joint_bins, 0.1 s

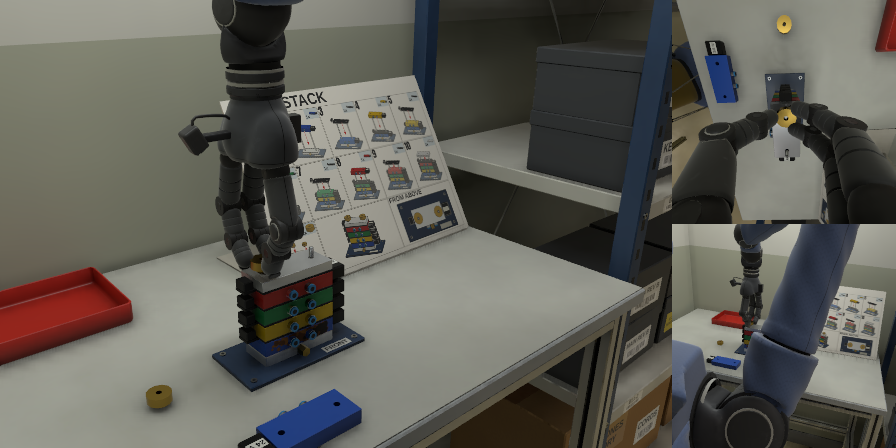R joints 158 17 -143 116 -41 48 -166, 639 -108 142, 0 0 -100, 97 -26 0, 14, tips 0 -19 177, 15 18 178, -15 16 178. Torso joints 412. Base. Camera 152 331 427, 61 -71 -36, -76 -65 0

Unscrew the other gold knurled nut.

126 130 131 128 123 127 132 1 128 122 130 128 133 129 128 132 129 129 128 128 128
